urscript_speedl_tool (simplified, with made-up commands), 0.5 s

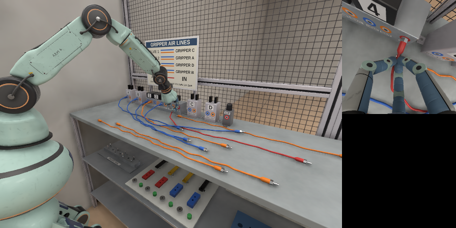R 15 312 944, 28 86 42, 75 8 -66, 0, tips 0 -14 147, 6 0 149, -3 1 148. Base. Camera 366, -1 34 94, 100 2 0

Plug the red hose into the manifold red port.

speedl(in_tool([0.000, 0.000, 0.000, 0.00, 0.00, 0.00]), a=5)
rq_move(228)
set_thumb([0.000, -0.063, 0.023])
set_index([0.066, 0.039, 0.049])
set_middle([-0.065, 0.038, 0.047])
set_base([-0.001, 0.000, -0.001])
